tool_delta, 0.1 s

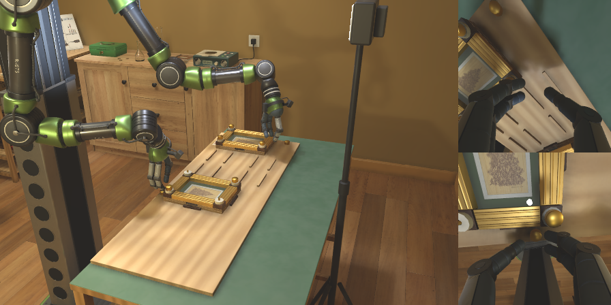R -228 696 1252, 0 100 0, -36 0 -93, 28, tips 0 -23 146, 12 23 147, -12 22 147. L 151 644 1504, -2 100 2, 42 2 -91, 28, tips 0 23 146, 12 -22 147, -12 -22 147. Camera 1572, -1 43 90, 100 1 0

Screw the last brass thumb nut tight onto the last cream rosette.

R500500500500500500500t500500499i500500500m500500500 L575447501498500448500i500500500m500500500
